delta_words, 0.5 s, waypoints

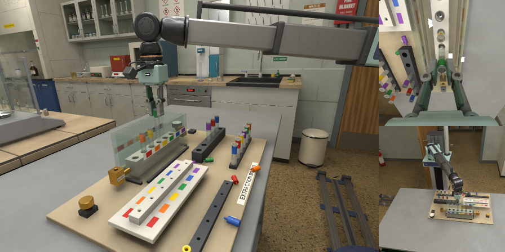R -105 154 603, 0 100 0, -90 0 44, 15. Base. Camera 1193, -1 32 95, 100 3 0

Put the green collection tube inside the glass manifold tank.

R down 48 close 4 B500500500
